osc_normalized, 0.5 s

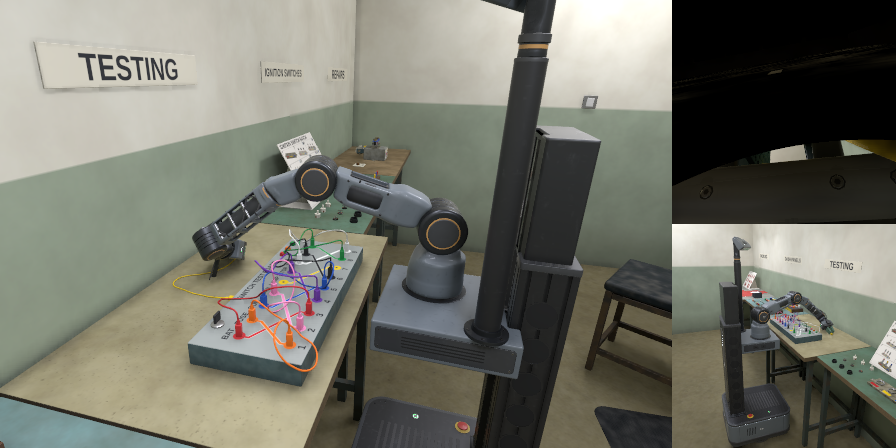R 650 -54 24, 11 -86 -50, 99 12 2, 23. Base. Camera 35 958 532, 27 -90 -34, -96 -29 2

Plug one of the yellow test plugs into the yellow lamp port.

[-0.005, 0.000, 0.000, -0.004, 0.001, 0.001, 1.00, 0.000, 0.000, 0.000]
